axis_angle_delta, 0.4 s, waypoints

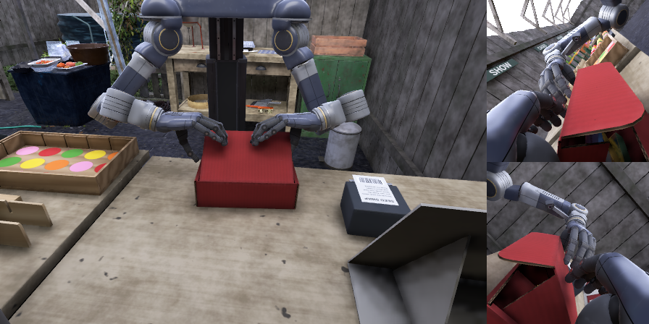R 438 -69 120, 17 54 -82, -2 84 55, 74, tips 16 5 125, 21 93 126, 4 94 126, -13 93 122, -28 95 107. L 450 90 118, 24 -55 -80, 14 83 -53, 79, tips 15 -1 124, 22 -96 125, 4 -94 125, -12 -94 121, -28 -93 108. Base. Camera 1084 -45 445, -87 9 -49, 9 100 2

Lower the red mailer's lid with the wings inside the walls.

right position: -0.3 -0.8 -0.2; rotation: -0.72 0.56 -0.41 8.2; gripper: 7.8; thumb: -0.1 -0.4 0.0; index: 0.0 0.0 -0.1; middle: 0.0 0.0 0.0; ring: 0.0 0.0 0.0; little: 0.0 0.0 0.0
left position: -0.1 2.0 -0.4; rotation: 0.54 0.83 -0.13 12.1; gripper: 6.6; thumb: -0.1 -0.2 0.0; index: 0.0 1.7 0.1; middle: 0.0 0.1 0.0; ring: 0.0 0.0 0.0; little: 0.0 -0.1 -0.1
base: 0.0 0.0 0.0
